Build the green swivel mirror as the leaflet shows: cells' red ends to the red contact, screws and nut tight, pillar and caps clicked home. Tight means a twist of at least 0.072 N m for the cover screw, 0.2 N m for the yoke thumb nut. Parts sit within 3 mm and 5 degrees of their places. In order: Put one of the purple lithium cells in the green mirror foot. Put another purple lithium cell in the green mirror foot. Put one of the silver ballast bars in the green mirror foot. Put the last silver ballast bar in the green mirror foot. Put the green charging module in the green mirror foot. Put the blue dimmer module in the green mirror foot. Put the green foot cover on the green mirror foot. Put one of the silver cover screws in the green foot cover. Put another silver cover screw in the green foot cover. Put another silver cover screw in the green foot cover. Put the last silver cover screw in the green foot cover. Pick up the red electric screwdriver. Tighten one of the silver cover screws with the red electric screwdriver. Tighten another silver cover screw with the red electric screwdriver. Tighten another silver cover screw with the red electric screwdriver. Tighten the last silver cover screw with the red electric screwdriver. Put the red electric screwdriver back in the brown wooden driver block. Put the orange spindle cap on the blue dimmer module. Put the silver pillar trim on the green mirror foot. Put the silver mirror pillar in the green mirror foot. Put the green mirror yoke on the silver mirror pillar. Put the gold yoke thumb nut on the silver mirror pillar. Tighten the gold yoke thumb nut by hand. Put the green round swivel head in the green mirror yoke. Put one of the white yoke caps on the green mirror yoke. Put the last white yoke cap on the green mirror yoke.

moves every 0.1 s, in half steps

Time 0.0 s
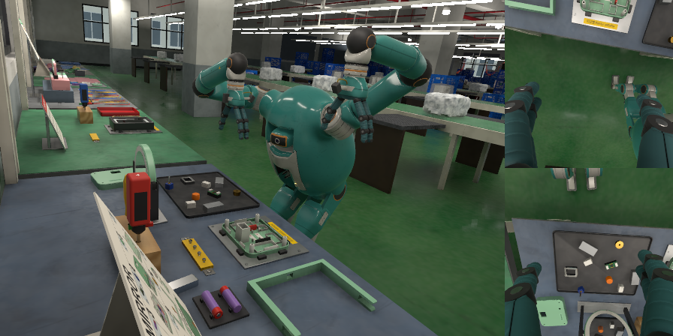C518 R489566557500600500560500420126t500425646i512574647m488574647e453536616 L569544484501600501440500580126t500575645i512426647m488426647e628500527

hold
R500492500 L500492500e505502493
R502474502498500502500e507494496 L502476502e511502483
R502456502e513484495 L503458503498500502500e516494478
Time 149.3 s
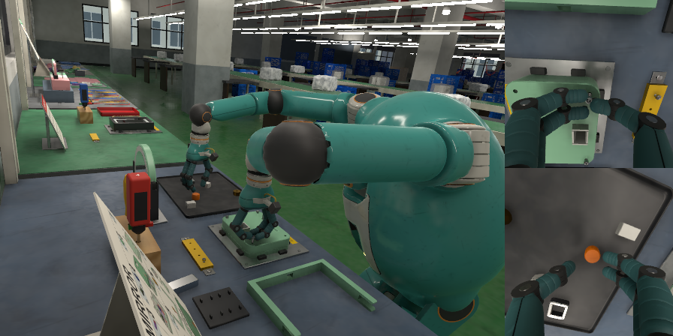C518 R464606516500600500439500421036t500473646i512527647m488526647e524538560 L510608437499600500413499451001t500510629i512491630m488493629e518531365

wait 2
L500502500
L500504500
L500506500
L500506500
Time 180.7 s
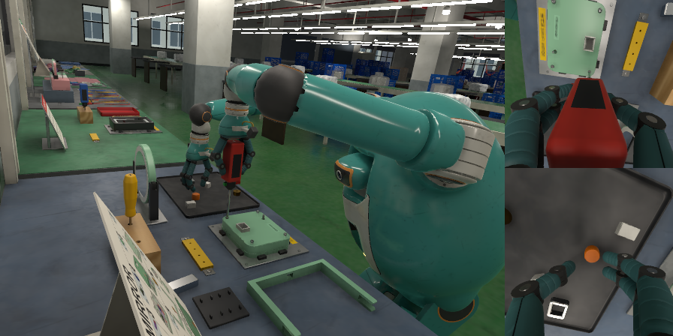C518 R464606516500600500439500421036t500473646i512527647m488526647e524538560 L493573467499600500419500442036t500526645i512473646m488473646e514514394

L516486509500502500500
L537488519500506500500
L568484539500510500500
L590482550500512498500
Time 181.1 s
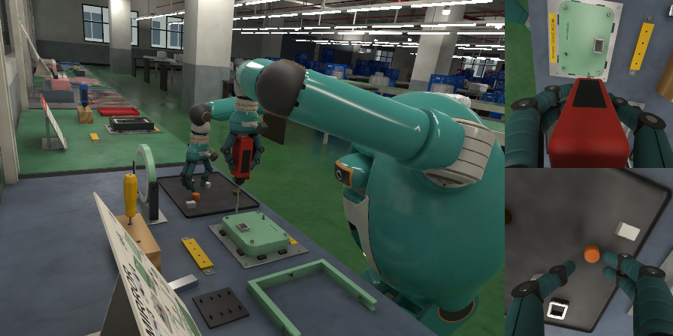C518 R464606516500600500439500421036t500473646i512527647m488526647e524538560 L502570471499600501416500445036t500526646i512473646m488473646e514511397

L583488546500512498500
L560492534500510500500
L530496516
hold
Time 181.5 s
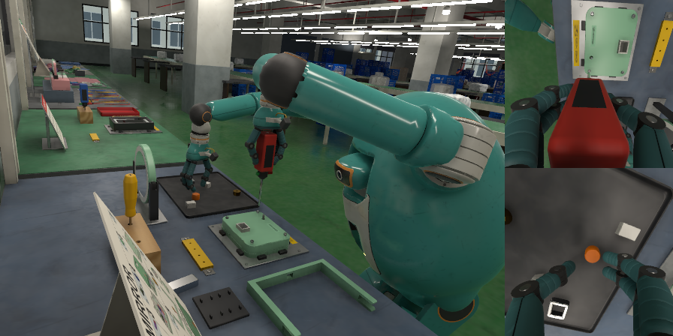C518 R464606516500600500439500421036t500473646i512527647m488526647e524538560 L515568479499600500413499451036t500526646i512473646m488473646e515509404

hold
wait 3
L500500500
hold
hold
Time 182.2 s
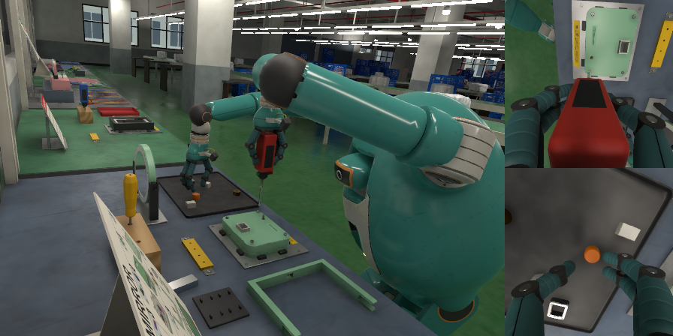C518 R464606516500600500439500421036t500473646i512527647m488526647e524538560 L515569478500600500413500451036t500526646i512473646m488473646e515509404

hold
L498506498
L496512499
L498514498
L500512500
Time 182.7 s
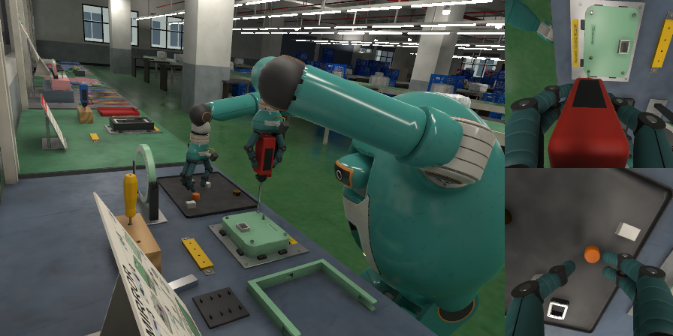C518 R464606516500600500439500421036t500473646i512527647m488526647e524538560 L515570478500600500413500451036t500526646i512473646m488473646e515511403

hold
L500500500
hold
hold
L500502500
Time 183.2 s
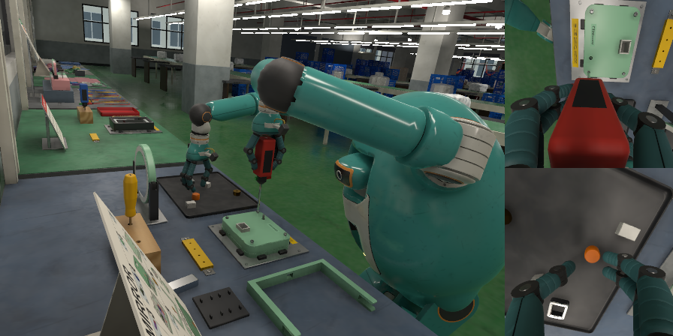C518 R464606516500600500439500421036t500473646i512527647m488526647e524538560 L515572478500600500413500451036t500526646i512473646m488473646e515511403

L500508500
L500512500
L500512500
L502514500
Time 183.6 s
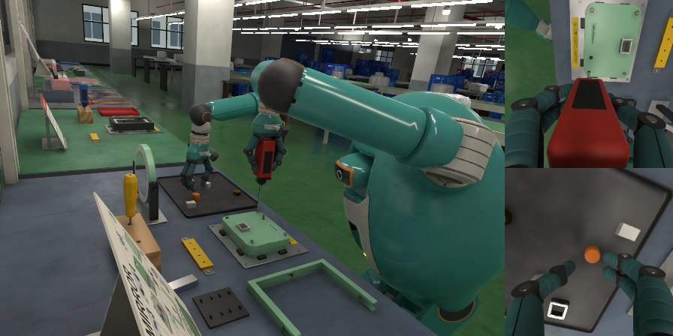C518 R464606516500600500439500421036t500473646i512527647m488526647e524538560 L515573478499600501413500451036t500526646i512473646m488473646e514512403

hold
L500514498
hold
L500514498
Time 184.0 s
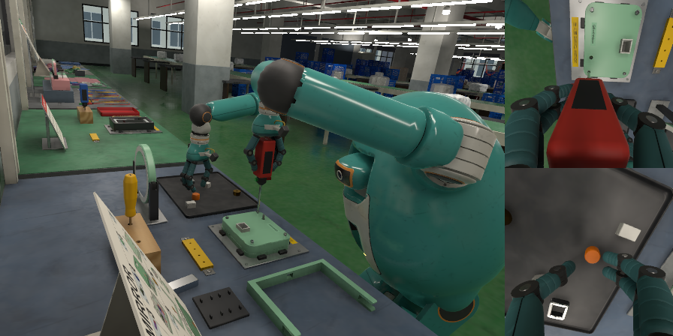C518 R465606516500600500439500421036t500473646i512527647m488526647e524538560 L515573478499600501413500451036t500526646i512473646m488473646e514512403

hold
hold
hold
hold
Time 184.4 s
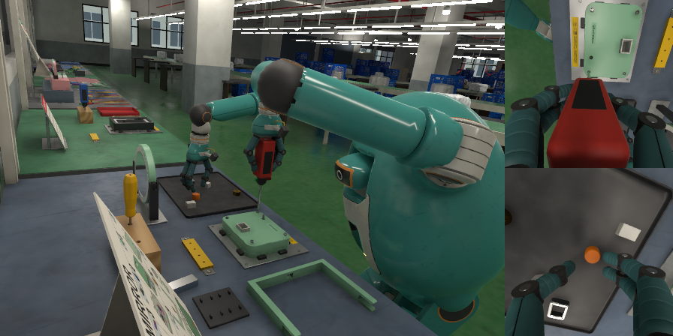C518 R464606516500600500439500421036t500473646i512527647m488526647e524538560 L515573478499600501413500451036t500526646i512473646m488473646e514512403

L500514498
hold
hold
L500514498
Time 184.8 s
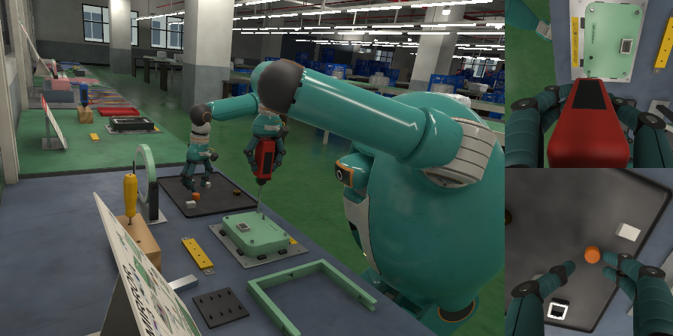C518 R464606516500600500439500421036t500473646i512527647m488526647e524538560 L515573478499600501413500451036t500526646i512473646m488473646e514512403

hold
hold
L500514500
hold
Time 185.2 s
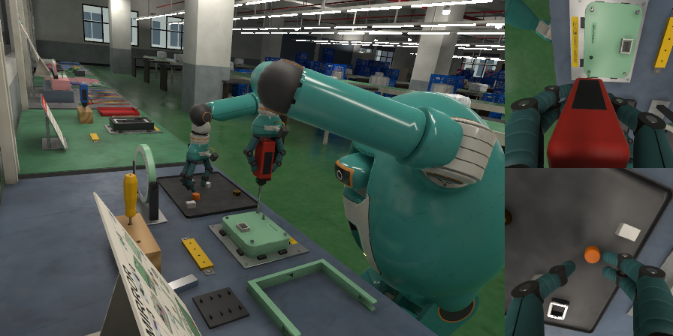C518 R464606516500600500439500421036t500473646i512527647m488526647e524538560 L515574479499600501413500451036t500526646i512473646m488473646e514512403

L500514498
hold
L502514498
hold
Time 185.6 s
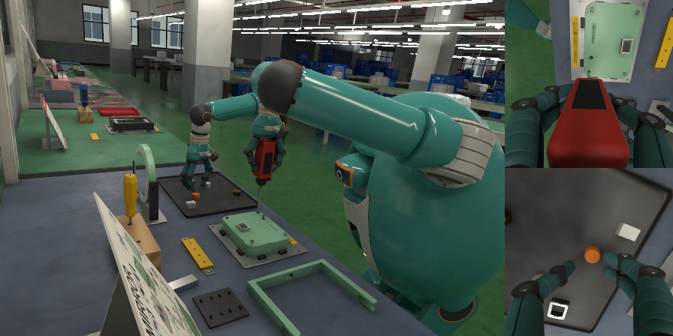C518 R464606516500600500439500421036t500473646i512527647m488526647e524538560 L515574478499600501413500451036t500526646i512473646m488473646e514512403

L500514498
hold
L500514500
hold
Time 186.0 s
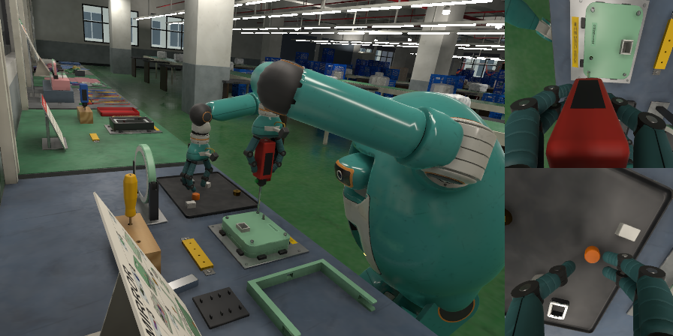C518 R464606516500600500439500421036t500473646i512527647m488526647e524538560 L515574478499600501414500449036t500526646i512473646m488474646e514512403

L500514500
hold
L500516500
hold
L500514500
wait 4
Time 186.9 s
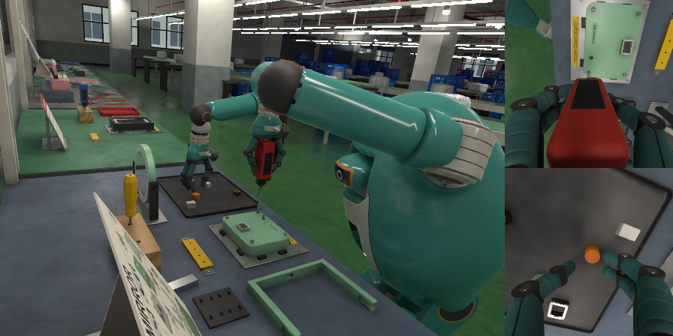C518 R464606516500600500439500421036t500473646i512527647m488526647e524538560 L515574478499600501414500449036t500526646i512473646m488474646e514512403

hold
L502516500
hold
hold
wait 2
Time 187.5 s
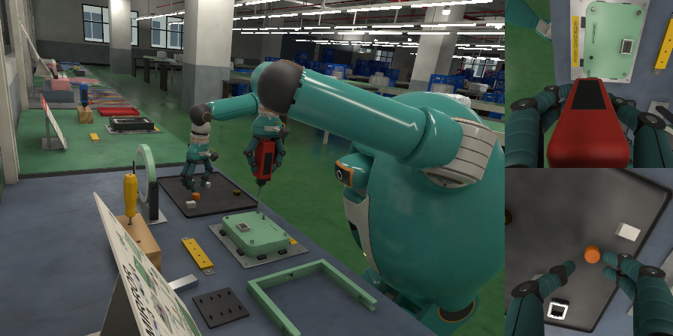C518 R464606516500600500439500421036t500473646i512527647m488526647e524538560 L515574479499600501414500449036t500526646i512473646m488474646e514512403

L500512500500494498500
L500508500500486500500
L500502500500488500500
L500496500500492500500
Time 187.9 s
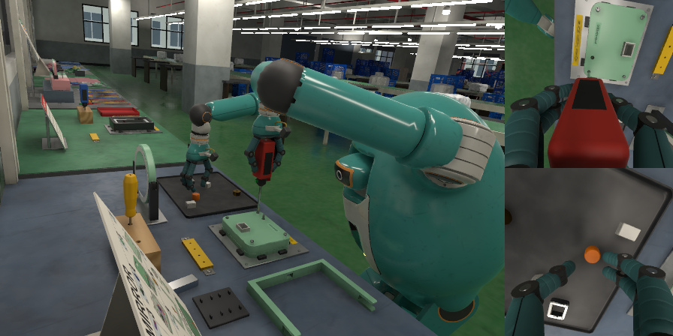C518 R464606516500600500439500421036t500473646i512527647m488526647e524538560 L515574479499600501418500443036t500526646i512473646m488474646e514512403

L500494500
hold
hold
hold
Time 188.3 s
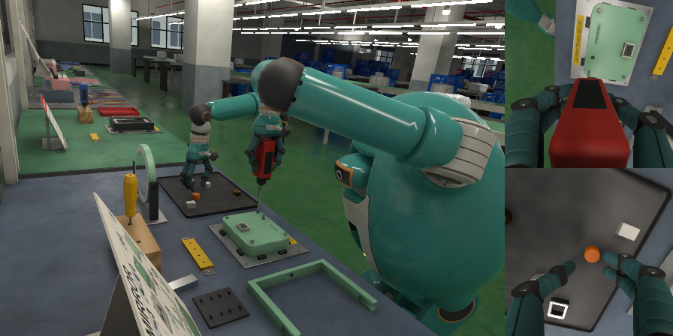C518 R464606516499600500439500421036t500473646i512527647m488526647e525538560 L515573479499600501419500442036t500526646i512473646m488474646e515511403

L500494500
L500486500
L502472498
L508462488
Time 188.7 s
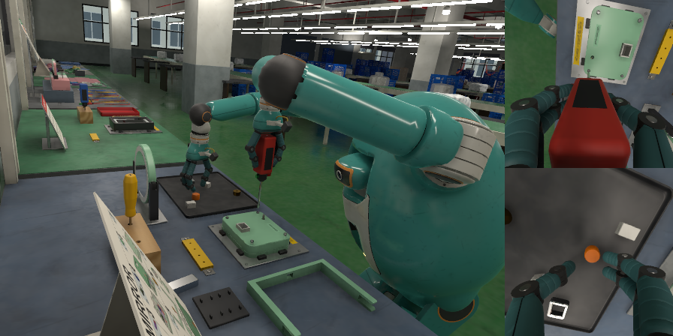C518 R464606516500600500439500421036t500473646i512527647m488526647e524538560 L515570478499600501419500442036t500526646i512473646m488474646e515510403

L528470451500504498500
L550486410500510498500
L561498391500512498500
L561506393498510498500
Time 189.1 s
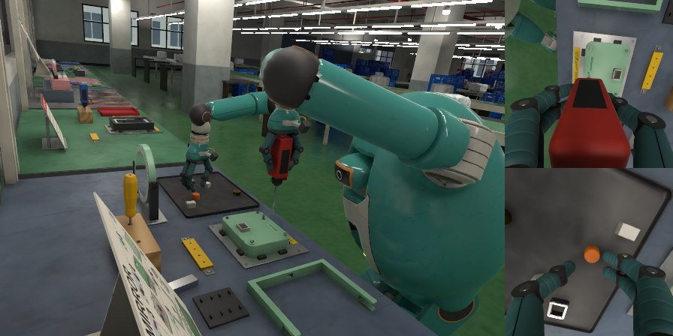C518 R464606516500600500439500421036t500473646i512527647m488526647e524538560 L526566459499600501415500447036t500526646i512473646m488474646e516507387

L551510413498508498500
L535508442498506498500
L518506472498504498500
L506502491
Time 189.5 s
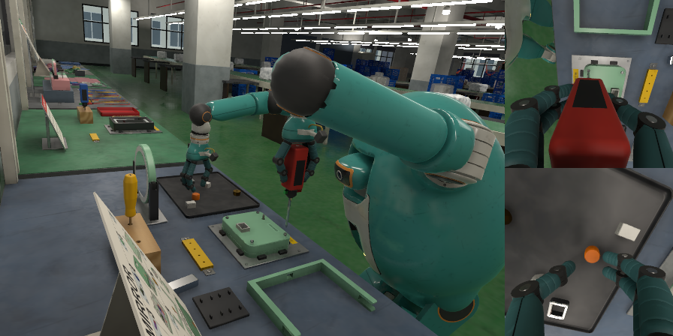C518 R464606516500600500439500421036t500473646i512527647m488526647e524538560 L532568448499600500413500451036t500526646i512473646m488474646e518507375

hold
hold
L500506500
L498514500
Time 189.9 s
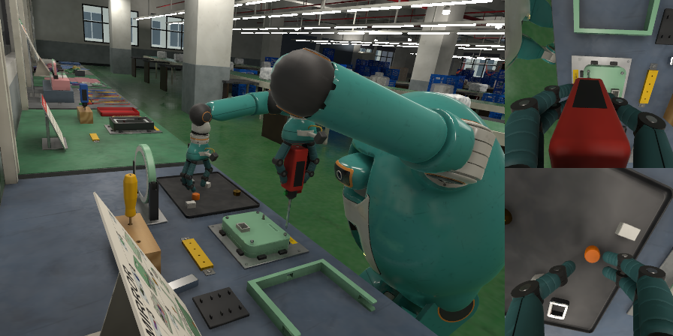C518 R464606516500600500439500421036t500473646i512527647m488526647e524538560 L532569448500600500413500451036t500526646i512473646m488474646e518508375

L498516502
L500514500
L500508500
hold
